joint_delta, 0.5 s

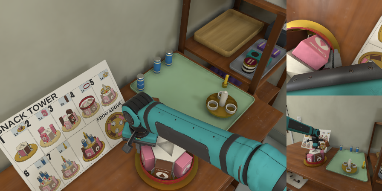R joints -3 8 103 0 69 57, 717 39 41, -1 0 -100, 81 59 -1, 2. Camera 305 364 918, 51 -42 -75, -64 -77 -1

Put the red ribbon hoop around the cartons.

R501500503504494497515
